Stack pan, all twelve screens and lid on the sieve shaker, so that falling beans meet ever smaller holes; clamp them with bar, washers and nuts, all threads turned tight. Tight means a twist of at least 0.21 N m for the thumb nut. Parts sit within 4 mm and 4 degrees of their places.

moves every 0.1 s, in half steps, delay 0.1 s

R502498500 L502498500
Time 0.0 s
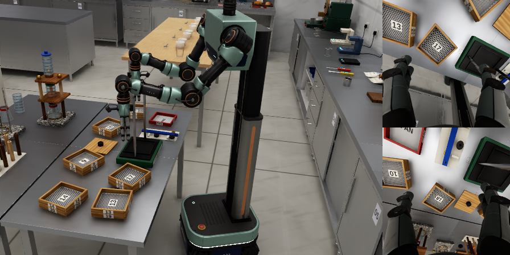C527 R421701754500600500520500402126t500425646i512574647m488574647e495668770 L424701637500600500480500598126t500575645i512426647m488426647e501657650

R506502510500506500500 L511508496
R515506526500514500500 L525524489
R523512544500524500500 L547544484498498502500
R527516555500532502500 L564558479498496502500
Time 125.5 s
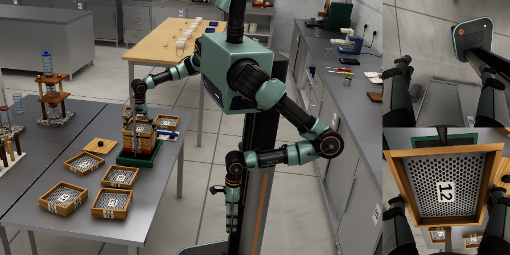C527 R434725694500600500401500516126t500417640i512582642m488582642e506642718 L540727522500600500500500600126t500575645i512426647m488426647e615644522

R502508498
R500508498500500502500
hold
hold
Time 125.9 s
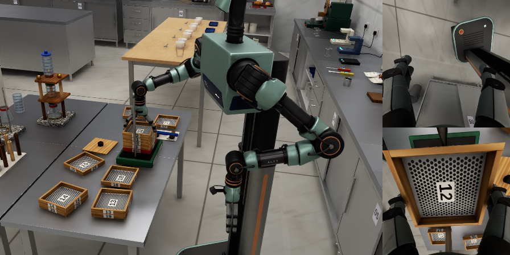C527 R434728694500600500401500516126t500417640i512582642m488582642e506644716 L540727522500600500500500600126t500575645i512426647m488426647e615644522

hold
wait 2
R500498500
hold
hold
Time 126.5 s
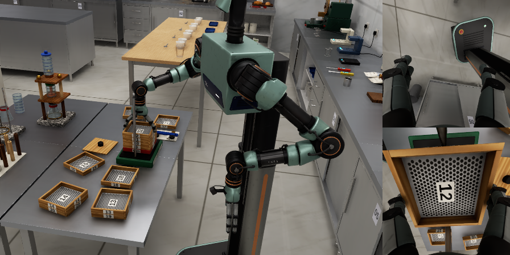C527 R434728694499600500401499516126t500417640i512581642m488581642e506644716 L540727522500600500500500600126t500575645i512426647m488426647e615644522

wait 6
Rt500515507i500489505m500486506
R502500500t500499500i500500501m500500501
R502502500t500499499i500501499m500501499
Rt500498498i500502498m500502498
Rt500498498i500503498m500503498
Rt500493495i500506495m500506495
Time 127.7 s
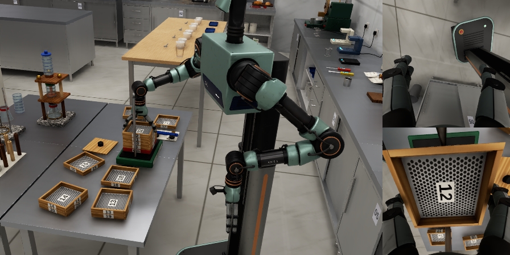C527 R434728694499600500401499516126t500414638i512584640m488584640e506644716 L540727522500600500500500600126t500575645i512426647m488426647e615644522

R500498498i500507495m500507495
Rt500496497i500504497m500504497
hold
Rt500500501
hold
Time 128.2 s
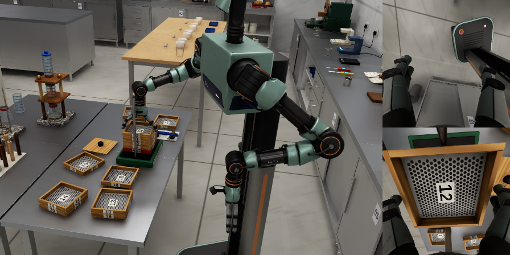C527 R434728694500600500401500516126t500408634i512591636m488591636e506644716 L540727522500600500500500600126t500575645i512426647m488426647e615644522

hold
R500486500
R500466500
R494450501
R481448502
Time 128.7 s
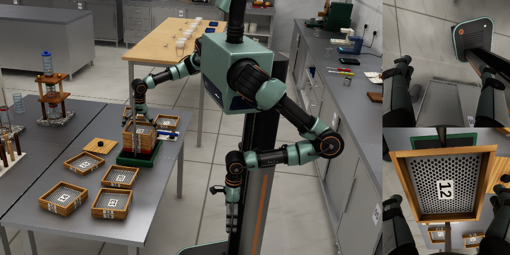C527 R434724694500600500401500516126t500408635i512590636m488590636e505641718 L540727522500600500500500600126t500575645i512426647m488426647e615644522

R462452504
R439458509
R426466510
R422466510
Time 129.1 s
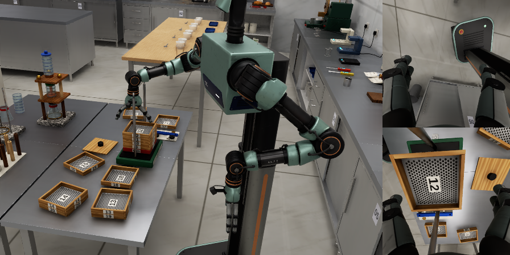C527 R424714695500600500401500516126t500408635i512590636m488590636e500638719 L540727522500600500500500600126t500575645i512426647m488426647e615644522

R421464507
R421464505502502500500
R422464501
R421464497502504500500
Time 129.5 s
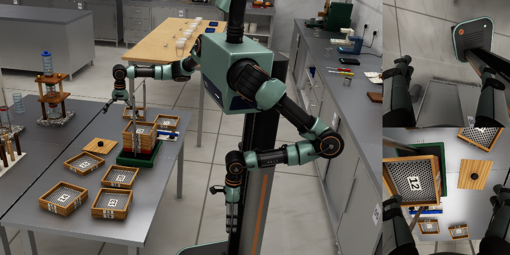C527 R407707697500600499401500517126t500408635i512590636m488590636e488648708 L540727522500600500500500600126t500575645i512426647m488426647e615644522

R428466494502506500500
R444474494502506500500
R466482497
R486490499
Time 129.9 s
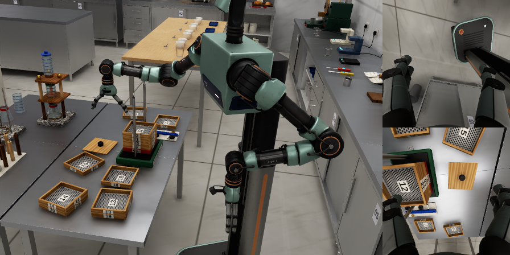C527 R393701696501600500402501520126t500408635i512590636m488590636e473649695 L540727522500600500500500600126t500575645i512426647m488426647e615644522

hold
hold
hold
R502498498
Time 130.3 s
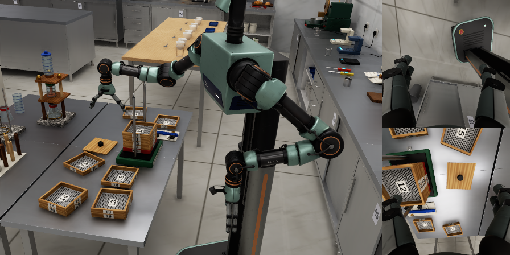C527 R392701696500600500402500520126t500408635i512590636m488590636e471649694 L540727522500600500500500600126t500575645i512426647m488426647e615644522

hold
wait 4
R504498501
hold
hold
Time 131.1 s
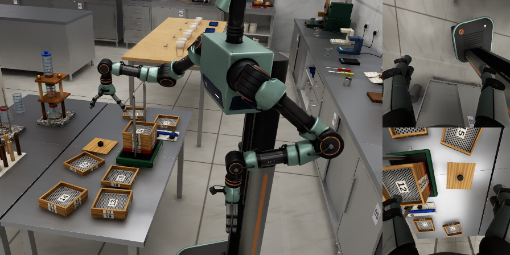C527 R392701696500600500402500520126t500408635i512590636m488590636e471649694 L540727522500600500500500600126t500575645i512426647m488426647e615644522

R502496498
hold
B500501501
B499509509
B496523523
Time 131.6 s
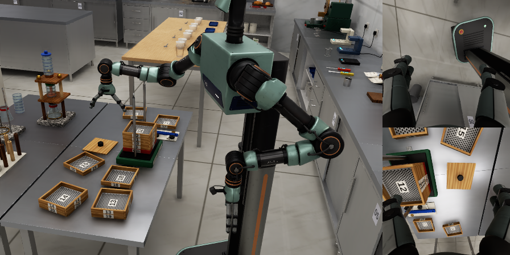C527 R392701696500600500402500520126t500408635i512590636m488590636e471649694 L540727522500600500499500600126t500575645i512426647m488426647e615644522

B493539537
B491550548
B491555552
B492551549
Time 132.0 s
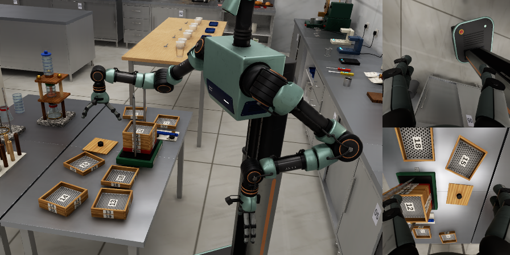C527 R389701662500600500400500509126t500408635i512590636m488590636e469649674 L556727507500600500488500599126t500575645i512426647m488426647e629643515

B493541539
B496524525
B498510511
hold
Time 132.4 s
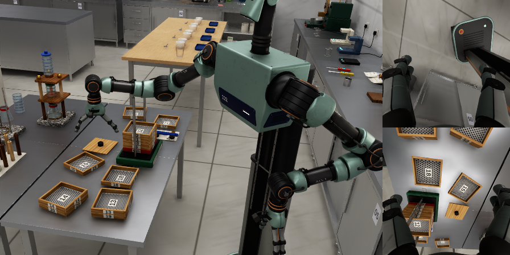C527 R392699630500600501400500499126t500408635i512590636m488590636e469649647 L574728492500600501478499598126t500575645i512426647m488426647e646643509

hold
hold
hold
hold
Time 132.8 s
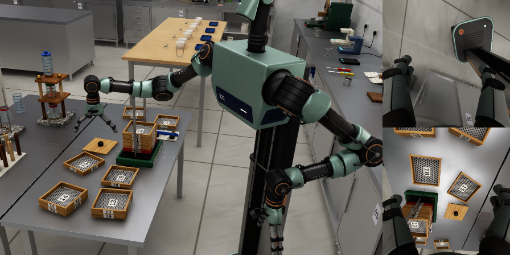C527 R390701633500600500400500499126t500408635i512590636m488590636e469649647 L572727495500600500478500598126t500575645i512426647m488426647e646644510

hold
hold
hold
hold
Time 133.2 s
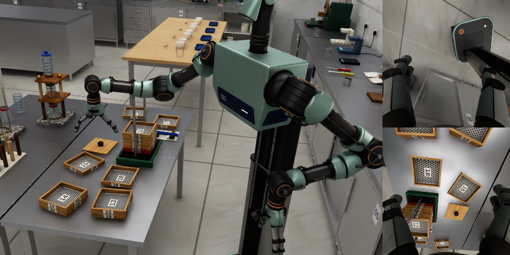C527 R391700632500600500400500499126t500408635i512590636m488590636e469649647 L572727494500600500478500598126t500575645i512426647m488426647e646644509

R510512484
R520526463500502500500
R529542443
R533552432500502500500
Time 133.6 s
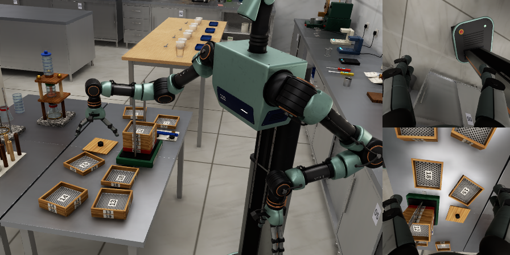C527 R393705627500600500400500500126t500408635i512590636m488590636e470651646 L572727494500600500478500598126t500575645i512426647m488426647e646644510

R539560427500502500500
R539562425500504500500
R539562423
R538560422500504500500
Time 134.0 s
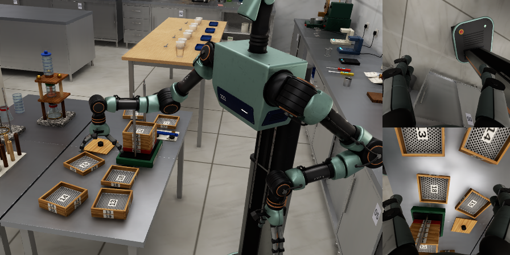C527 R401718611500600500400500502126t500408635i512590636m488590636e476660637 L572727494500600500478500598126t500575645i512426647m488426647e646644510

R539562423
R539562423500504502500
R539562425
R539564423498502500500
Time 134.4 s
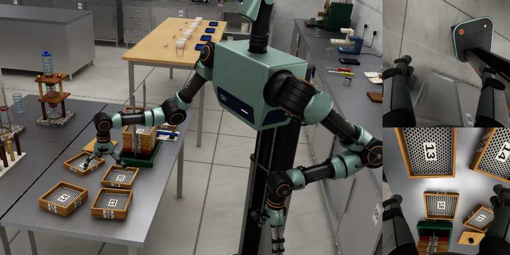C527 R409731595500600500400500504126t500408635i512590636m488590636e482668625 L572727494500600500478500598126t500575645i512426647m488426647e646644510

R537560426498502500500
R533556432500504500500
R528544447
R521530462
